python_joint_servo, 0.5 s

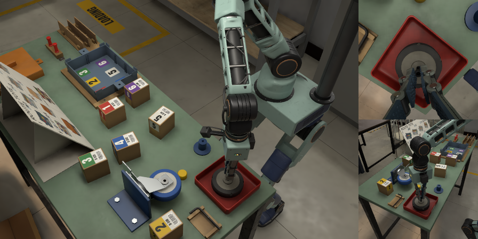R joints 31 36 73 109 -39 65 -87, 432 183 78, 0 0 -100, -58 -81 0, 11. Torso joints 272. Base. Camera 943 583 1025, -41 -52 -75, -79 61 1
arm.servo_j([0.534, 0.635, 1.280, 1.896, -0.674, 1.135, -1.518])
arm.gripper.move(0.011)
torso.move(0.272)
base.move(0.000, 0.000, 0.000)

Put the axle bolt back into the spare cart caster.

arm.servo_j([0.566, 0.597, 1.328, 1.822, -0.616, 1.227, -1.567])
arm.gripper.move(0.000)
